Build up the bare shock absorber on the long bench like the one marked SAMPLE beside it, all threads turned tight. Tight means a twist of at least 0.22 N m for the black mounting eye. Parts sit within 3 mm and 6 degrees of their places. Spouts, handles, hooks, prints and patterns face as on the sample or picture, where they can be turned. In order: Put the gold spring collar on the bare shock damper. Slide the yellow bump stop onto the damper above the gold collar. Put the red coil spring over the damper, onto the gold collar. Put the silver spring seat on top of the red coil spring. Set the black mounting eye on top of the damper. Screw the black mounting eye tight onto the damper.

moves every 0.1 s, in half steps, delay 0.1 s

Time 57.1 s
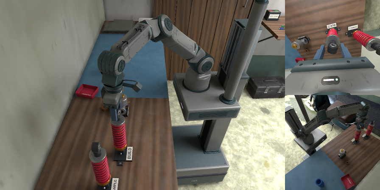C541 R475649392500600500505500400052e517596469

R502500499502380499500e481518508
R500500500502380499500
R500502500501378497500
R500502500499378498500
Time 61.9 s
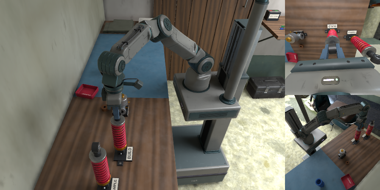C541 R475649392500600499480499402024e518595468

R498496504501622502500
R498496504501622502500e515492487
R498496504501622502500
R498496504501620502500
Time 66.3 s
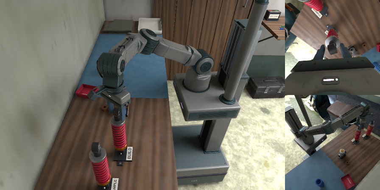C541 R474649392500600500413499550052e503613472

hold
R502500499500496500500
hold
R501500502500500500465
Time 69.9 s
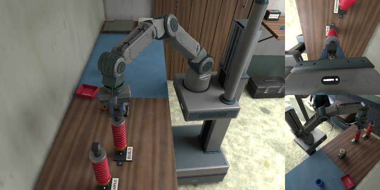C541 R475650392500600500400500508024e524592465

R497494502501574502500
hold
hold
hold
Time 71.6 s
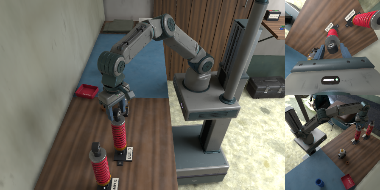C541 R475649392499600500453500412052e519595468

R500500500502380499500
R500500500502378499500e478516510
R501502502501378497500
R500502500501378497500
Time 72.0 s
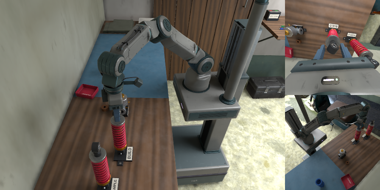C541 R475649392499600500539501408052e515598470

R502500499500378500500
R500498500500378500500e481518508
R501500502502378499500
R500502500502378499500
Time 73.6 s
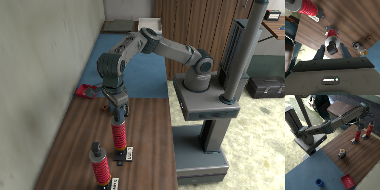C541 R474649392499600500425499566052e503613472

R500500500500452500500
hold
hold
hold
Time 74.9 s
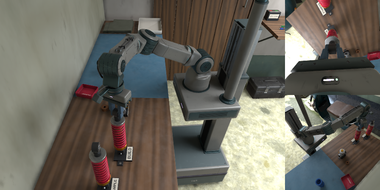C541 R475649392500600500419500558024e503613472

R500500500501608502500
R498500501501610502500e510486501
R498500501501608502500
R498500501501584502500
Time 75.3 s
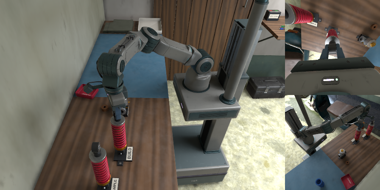C541 R475650392501600500485500599024e505610472

R498500501501542502500
R498500501501512502500
hold
hold
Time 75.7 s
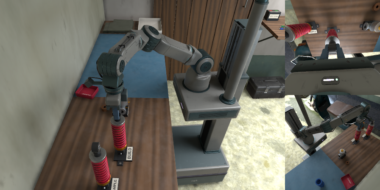C541 R475650392501600500504500600024e506609472

R498500501502542503500e503496498
R498500501502586503500
R498500501502606503500
R498500501502600503500e511486498
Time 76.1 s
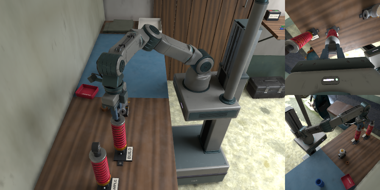C541 R475650392501600499552500586024e507607472

R498500501502562503500
R499500503501524502500
hold
hold
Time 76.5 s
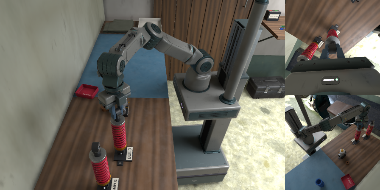C541 R475650392500600499574500568024e507606472

R499500503501542502500
R499500503501586502500
R499498503501604502500
R498498504501600502500e512486492
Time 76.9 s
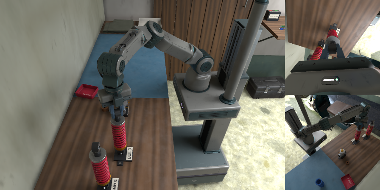C541 R475650392500600499597500524024e510603472

R498498504503564501500
R498498504503524501500
hold
hold
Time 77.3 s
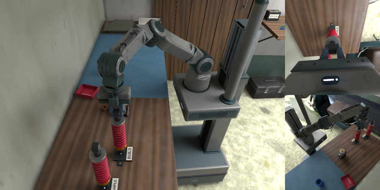C541 R475650392500600499600500496024e511602472

R499498503503542501500
R498498504503586501500
R498498504503606501500e513488491
R498498504503600501500
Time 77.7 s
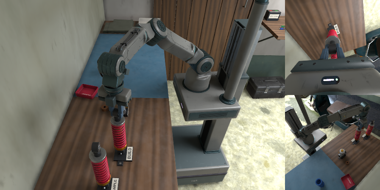C541 R475650392500600499586500449024e513600471

R498498504503564501500
hold
hold
R498498504503500501500
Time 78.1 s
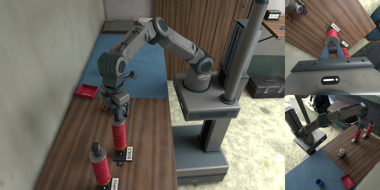C541 R475650392500600499568499427024e514599471

R498498504503508501500
R499498503503544501500
R499498503503582501500
R499498503501602502500e513490491
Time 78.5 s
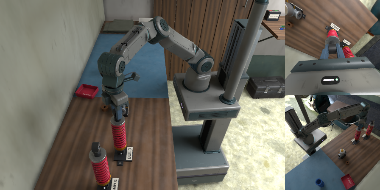C541 R475650392500600499542499409024e515597470

R499498503501598502500
R501498502501562502500
R501496502503524501500
hold
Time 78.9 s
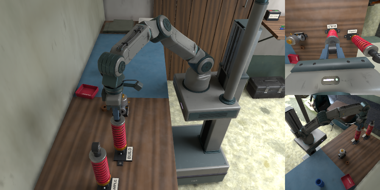C541 R475650392500600499496499400024e517596469

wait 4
R501494502
hold
hold
R501494502501544502500
R501494502501586502500
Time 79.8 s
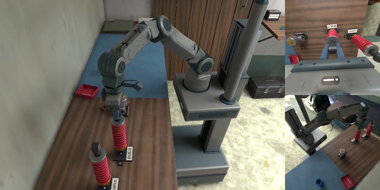C541 R475650392500600499493499400024e518596469

R501494502501604502500
R501494502501598502500e512492489
R501494502501564502500
hold
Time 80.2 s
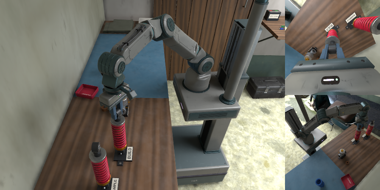C541 R475650392500600500430500429024e520594467

hold
hold
R501492502501544502500
R501492502501588502500
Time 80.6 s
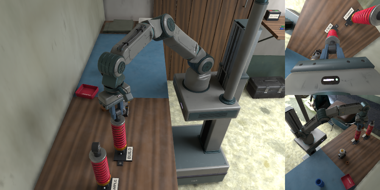C541 R475650392500600500425500434024e521593467

R501492502501604502500
R501492502501598502500
R501492502501566502500
hold
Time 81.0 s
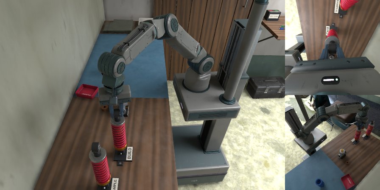C541 R475650392500600500400500496024e524592465

hold
hold
R501492502500510500526
hold
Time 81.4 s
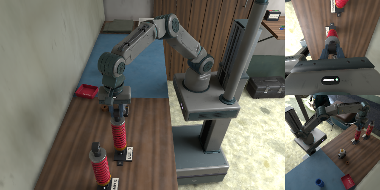C541 R475650392500600500400500500029e525592465

hold
R499504498501504502500
R500492500e497502502
R501470502
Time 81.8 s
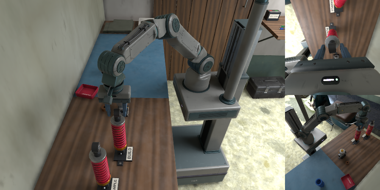C541 R475649392499600500400499503050e525592464

R501444504
R505418504
R516410513
R532418529
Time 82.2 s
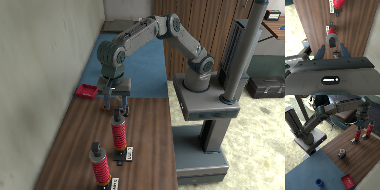C541 R476636393499600500400499504050e527590464

R540440538
R539464536
R526486524
R512496511
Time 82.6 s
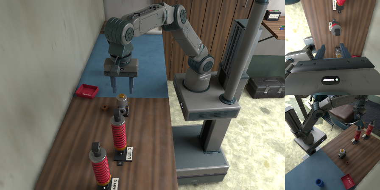C541 R484625400499600500400499504050e534582471

hold
hold
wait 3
R497502499
hold
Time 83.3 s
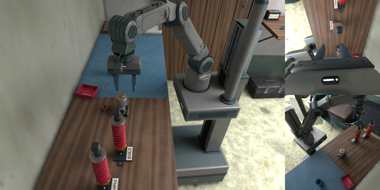C541 R484625400499600501400499504050e534582471

hold
hold
hold
hold
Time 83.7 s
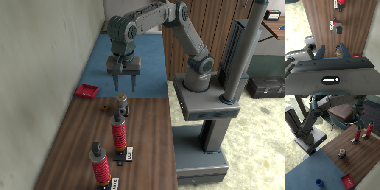C541 R484625400499600501400499504050e534582471

hold
hold
hold
hold
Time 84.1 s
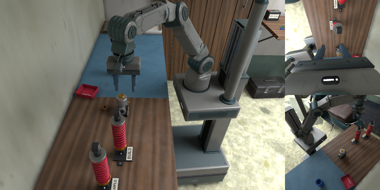C541 R484625400499600501400499504050e534582471

hold
hold
hold
hold
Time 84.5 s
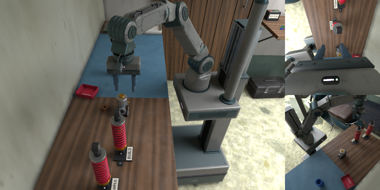C541 R484625400499600501400499504050e534582471

done
